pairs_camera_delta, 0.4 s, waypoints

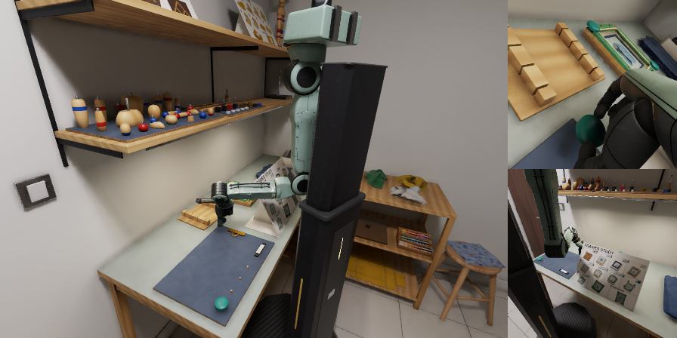R -157 262 1175, -3 93 37, 9 -37 93, 23, tips 23 26 129, 23 84 130, 8 52 78, -13 50 70. Base. Camera 741, 3 -93 -38

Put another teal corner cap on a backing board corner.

position x=+4 y=-79 z=+50 rotation rx=+0.1 ry=+0.4 rz=+0.0 grip=-14 thumb thumb_x=+1 thumb_y=+11 thumb_z=-4 index index_x=+2 index_y=-11 index_z=-4 middle middle_x=+0 middle_y=+1 middle_z=-1 ring ring_x=+0 ring_y=+1 ring_z=-2 | base forward=+0 left=+0 turn_left=+0.0
